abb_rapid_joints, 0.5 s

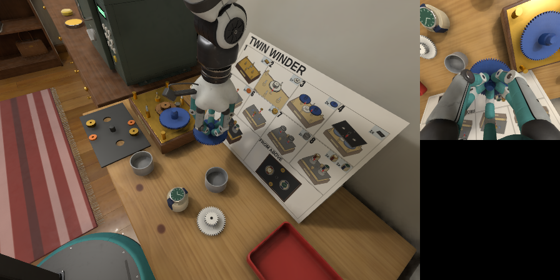R joints -10 51 99 1 30 -17, 589 92 115, 0 0 -100, 90 44 0, 16, tips 0 -16 146, 16 -5 146, 10 13 146, -9 12 147, -15 -5 147. Torso joints 861. Camera 396 -240 505, 33 57 -76, 89 -45 5
MoveAbsJ [-9.7,51.3,98.7,0.5,30.0,-16.6], vmax, fine, tool0;
g_MoveTo 15.6;
Set_thumb [0.0,-16.2,146.1];
Set_index [15.9,-5.0,146.4];
Set_middle [9.9,12.9,146.0];
Set_ring [-9.0,12.0,146.5];
Set_little [-15.3,-4.8,146.5];
Set_torso [861.2];

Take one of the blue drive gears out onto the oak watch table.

MoveAbsJ [-9.0,60.6,94.0,-0.1,25.2,-16.8], vmax, fine, tool0;
g_MoveTo 0.7;
Set_thumb [0.0,-7.6,141.7];
Set_index [2.9,-2.7,139.4];
Set_middle [3.0,4.1,140.5];
Set_ring [-1.3,2.2,139.9];
Set_little [-2.4,-1.6,139.5];
